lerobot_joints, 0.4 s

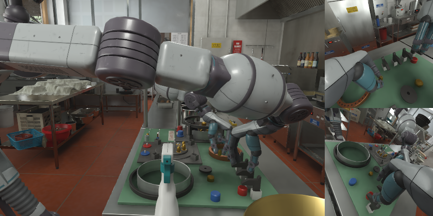R joints 111 26 -113 46 -36 79 76, 854 -188 128, -1 2 -100, -38 92 2, 45, tips 21 25 154, 30 91 155, 6 91 155. L joints 104 34 -103 81 74 -31 49, 857 34 76, -10 -35 -93, -97 24 2, 2, tips 22 -42 153, 24 -72 155, 9 -55 82. Torso joints 484. Camera 530 -848 466, 8 97 -22, 100 -9 1
{"right_j1.pos": 111.4, "right_j2.pos": 25.6, "right_j3.pos": -112.5, "right_j4.pos": 45.8, "right_j5.pos": -35.5, "right_j6.pos": 79.4, "right_j7.pos": 75.9, "right_grip.pos": 38, "right_thumb_x.pos": 21.5, "right_thumb_y.pos": 25.5, "right_thumb_z.pos": 153.5, "right_index_x.pos": 29.7, "right_index_y.pos": 90.8, "right_index_z.pos": 154.8, "right_middle_x.pos": 5.9, "right_middle_y.pos": 91.0, "right_middle_z.pos": 154.8, "left_j1.pos": 103.8, "left_j2.pos": 33.9, "left_j3.pos": -102.6, "left_j4.pos": 81.1, "left_j5.pos": 74.2, "left_j6.pos": -31.5, "left_j7.pos": 49.4, "left_grip.pos": 2, "left_thumb_x.pos": 21.7, "left_thumb_y.pos": -41.5, "left_thumb_z.pos": 153.1, "left_index_x.pos": 24.0, "left_index_y.pos": -72.4, "left_index_z.pos": 155.4, "left_middle_x.pos": 8.8, "left_middle_y.pos": -55.4, "left_middle_z.pos": 81.6, "t1.pos": 483.7}

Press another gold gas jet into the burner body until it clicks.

{"right_j1.pos": 111.6, "right_j2.pos": 25.7, "right_j3.pos": -112.5, "right_j4.pos": 46.0, "right_j5.pos": -35.5, "right_j6.pos": 79.4, "right_j7.pos": 76.0, "right_grip.pos": 38, "right_thumb_x.pos": 21.3, "right_thumb_y.pos": 24.7, "right_thumb_z.pos": 153.7, "right_index_x.pos": 29.7, "right_index_y.pos": 91.2, "right_index_z.pos": 154.9, "right_middle_x.pos": 5.9, "right_middle_y.pos": 90.9, "right_middle_z.pos": 154.9, "left_j1.pos": 101.1, "left_j2.pos": 32.2, "left_j3.pos": -102.3, "left_j4.pos": 78.2, "left_j5.pos": 73.2, "left_j6.pos": -27.7, "left_j7.pos": 51.2, "left_grip.pos": 0, "left_thumb_x.pos": 22.5, "left_thumb_y.pos": -48.4, "left_thumb_z.pos": 151.2, "left_index_x.pos": 25.0, "left_index_y.pos": -66.4, "left_index_z.pos": 154.4, "left_middle_x.pos": 8.8, "left_middle_y.pos": -55.3, "left_middle_z.pos": 81.5, "t1.pos": 482.9}
